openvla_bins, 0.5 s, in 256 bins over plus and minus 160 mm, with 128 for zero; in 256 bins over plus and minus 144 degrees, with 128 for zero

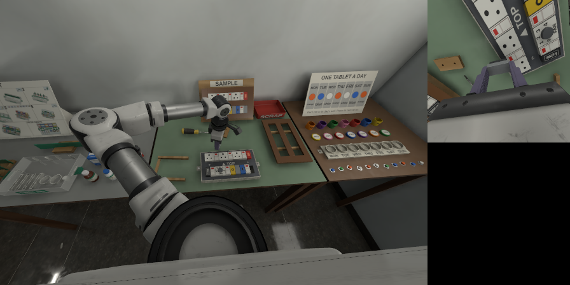R 22 5 700, -1 61 79, -24 77 -60, 44. Base. Head -4 53. Camera 652, 0 -61 -79

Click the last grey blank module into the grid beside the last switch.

218 176 92 128 121 119 79 128 128 128 128 128
